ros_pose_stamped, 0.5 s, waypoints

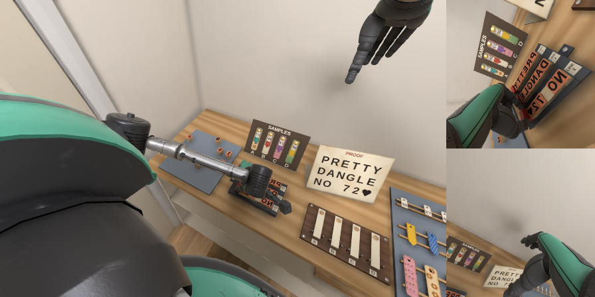R 552 52 1225, 0 0 -100, 100 0 0, 96, tips 15 -12 123, 21 106 124, 4 106 125, -13 107 122, -28 104 102. L 360 201 850, -18 43 -88, -98 -11 15, 10, tips 15 -28 124, 15 -61 125, 7 -45 62, -10 -43 56, -22 -41 51. Base. Head 37 46. Camera 83 49 1389, 52 42 -74, 60 -80 -3
right_pose: {position: {x: 0.5525, y: 0.0517, z: 1.2249}, orientation: {x: -0.707, y: -0.708, z: 0.000, w: 0.001}}
right_gripper: {position: 0.0960}
right_thumb: {thumb_x: 0.0150, thumb_y: -0.0120, thumb_z: 0.1231}
right_index: {index_x: 0.0211, index_y: 0.1056, index_z: 0.1242}
right_middle: {middle_x: 0.0040, middle_y: 0.1063, middle_z: 0.1253}
right_ring: {ring_x: -0.0125, ring_y: 0.1067, ring_z: 0.1216}
right_little: {little_x: -0.0281, little_y: 0.1044, little_z: 0.1022}
left_pose: {position: {x: 0.3604, y: 0.2006, z: 0.8501}, orientation: {x: -0.710, y: 0.661, z: 0.221, w: 0.099}}
left_gripper: {position: 0.0099}
left_thumb: {thumb_x: 0.0150, thumb_y: -0.0280, thumb_z: 0.1241}
left_index: {index_x: 0.0155, index_y: -0.0610, index_z: 0.1249}
left_middle: {middle_x: 0.0069, middle_y: -0.0449, middle_z: 0.0625}
left_ring: {ring_x: -0.0101, ring_y: -0.0433, ring_z: 0.0557}
left_little: {little_x: -0.0218, little_y: -0.0413, little_z: 0.0510}
base: {forward: 0.0000, left: 0.0000, turn_left: 0.000}
head: {pan: 0.649, tilt: 0.801}

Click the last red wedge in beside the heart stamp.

right_pose: {position: {x: 0.5523, y: 0.0518, z: 1.2247}, orientation: {x: -0.707, y: -0.708, z: 0.000, w: 0.001}}
left_pose: {position: {x: 0.3555, y: 0.1999, z: 0.8413}, orientation: {x: -0.723, y: 0.651, z: 0.176, w: 0.150}}
left_gripper: {position: 0.0000}
left_thumb: {thumb_x: 0.0170, thumb_y: -0.0490, thumb_z: 0.1174}
left_index: {index_x: 0.0189, index_y: -0.0413, index_z: 0.1171}
left_middle: {middle_x: 0.0069, middle_y: -0.0449, middle_z: 0.0624}
left_ring: {ring_x: -0.0102, ring_y: -0.0435, ring_z: 0.0555}
left_little: {little_x: -0.0214, little_y: -0.0413, little_z: 0.0510}
base: {forward: 0.0002, left: 0.0000, turn_left: 0.000}
